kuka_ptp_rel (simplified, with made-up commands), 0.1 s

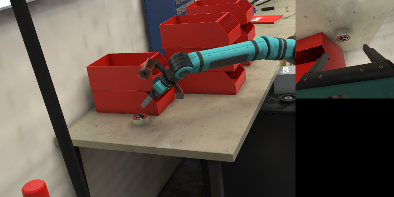R joints -44 33 55 -37 63 57, 878 614 121, 72 -6 -69, 8 100 0, 110. Camera 107 2045 751, 45 -82 -36, -89 -43 -15

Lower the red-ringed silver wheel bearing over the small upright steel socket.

END
